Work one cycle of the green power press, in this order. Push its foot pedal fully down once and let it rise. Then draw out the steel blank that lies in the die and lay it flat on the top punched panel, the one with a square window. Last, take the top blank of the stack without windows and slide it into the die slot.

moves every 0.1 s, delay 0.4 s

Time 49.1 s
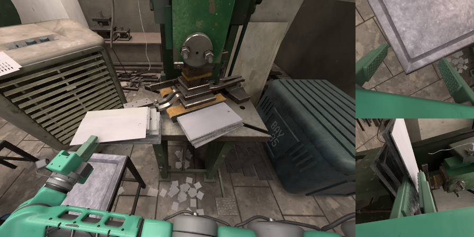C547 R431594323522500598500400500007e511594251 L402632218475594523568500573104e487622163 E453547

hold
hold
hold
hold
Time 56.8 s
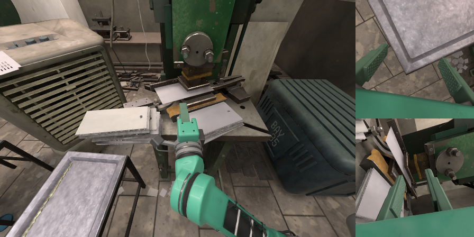C547 R506570333493500600500400500040e583625242 L402632218475594523568500573104e487621163 E453547

hold
hold
hold
hold
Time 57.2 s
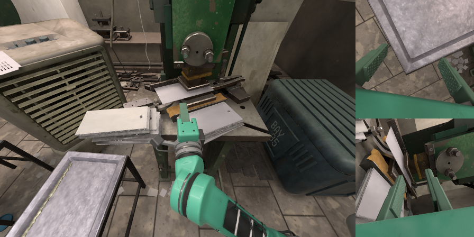C547 R506570333493500600500400500040e583625242 L402632218475594523568500573104e487621163 E453547

done
